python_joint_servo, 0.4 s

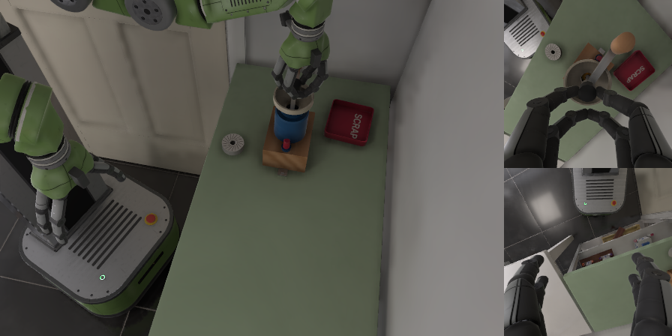R joints -17 -49 95 73 105 165 32, 374 -107 236, 0 0 -100, 0 100 0, 126, tips 18 -74 147, 18 74 147, -18 74 147, -18 -74 147. L joints 16 13 61 39 118 150 -21, 566 335 234, 0 0 -100, 55 84 0, 19, tips 18 16 146, 18 -19 146, -18 -5 141, -18 4 141. Torso joints 738. Base. Camera 824 -256 918, -29 45 -84, 85 53 0
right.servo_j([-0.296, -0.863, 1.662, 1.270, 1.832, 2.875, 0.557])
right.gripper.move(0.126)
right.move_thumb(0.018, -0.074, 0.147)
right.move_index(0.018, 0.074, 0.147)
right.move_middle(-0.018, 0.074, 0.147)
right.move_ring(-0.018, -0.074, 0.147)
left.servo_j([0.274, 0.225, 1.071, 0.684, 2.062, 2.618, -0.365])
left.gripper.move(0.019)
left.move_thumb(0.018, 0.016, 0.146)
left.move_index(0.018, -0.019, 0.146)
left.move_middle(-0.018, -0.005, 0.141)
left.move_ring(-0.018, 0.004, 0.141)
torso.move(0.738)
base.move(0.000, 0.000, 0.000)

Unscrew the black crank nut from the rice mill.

right.servo_j([-0.294, -0.870, 1.683, 1.257, 1.828, 2.881, 0.551])
left.servo_j([0.302, 0.266, 1.023, 0.704, 2.045, 2.638, 0.557])
left.gripper.move(0.005)
left.move_thumb(0.018, -0.021, 0.122)
left.move_index(0.018, 0.032, 0.108)
left.move_middle(-0.018, 0.031, 0.113)
left.move_ring(-0.018, -0.031, 0.113)
torso.move(0.735)
